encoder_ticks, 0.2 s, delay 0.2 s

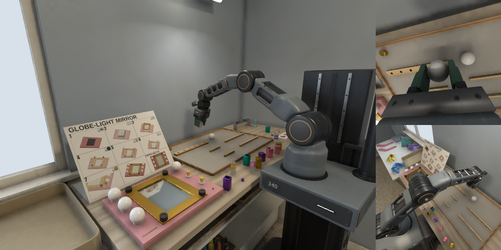R joints 94 52 59 4 54 -11, 24 -644 136, 3 -26 -96, -100 -10 -1, 41. Torso joints 499. Base. Camera 818 289 450, -58 -77 -25, -80 61 -3
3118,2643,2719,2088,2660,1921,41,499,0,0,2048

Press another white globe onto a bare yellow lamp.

3026,2477,3005,2047,2542,2074,32,498,0,0,2048
